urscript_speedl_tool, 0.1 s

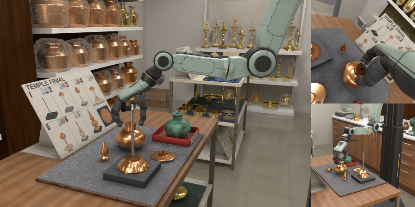R -93 358 1063, 0 100 1, -100 0 1, 60, tips 20 17 149, 30 96 150, 8 96 150, -14 48 79. Camera 476, 0 26 97, 100 -1 0

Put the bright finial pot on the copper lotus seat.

speedl(in_tool([0.000, -0.002, 0.013, 0.00, 0.00, 0.00]), a=5)
rq_move(122)
set_thumb([0.000, 0.000, 0.000])
set_index([0.000, 0.000, 0.000])
set_middle([0.000, 0.000, 0.000])
set_ring([0.000, 0.000, 0.000])
